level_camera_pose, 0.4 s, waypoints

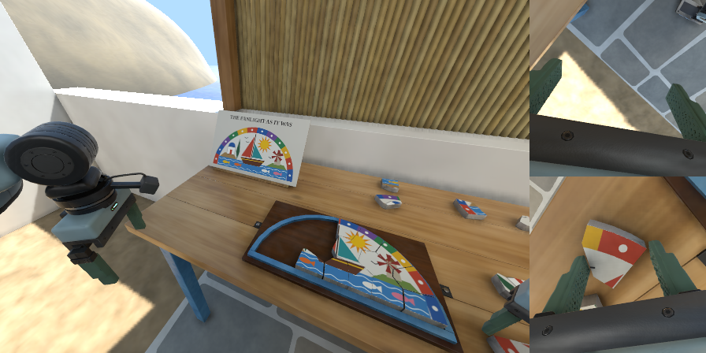R 419 393 82, 0 100 0, -53 0 85, 63. L -277 312 217, 0 100 0, 16 0 -99, 110. Base. Camera 423, 0 55 84, 100 0 0
R605598271500600500447500585063 L431578304500600500516500401110 B500500500

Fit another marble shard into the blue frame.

R605595271500600500447500585035
